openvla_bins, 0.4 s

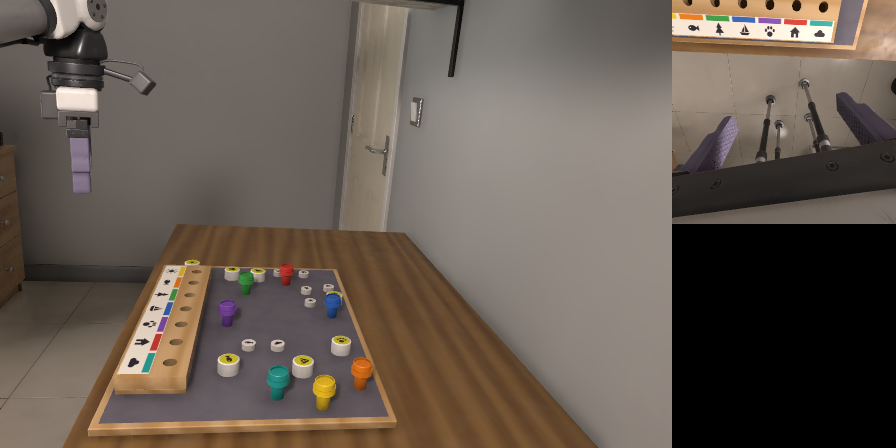R -358 -70 720, -8 96 28, 41 29 -87, 110. Base. Camera 459, 9 -96 -28

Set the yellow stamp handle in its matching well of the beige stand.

128 128 128 128 128 128 255 152 128 128
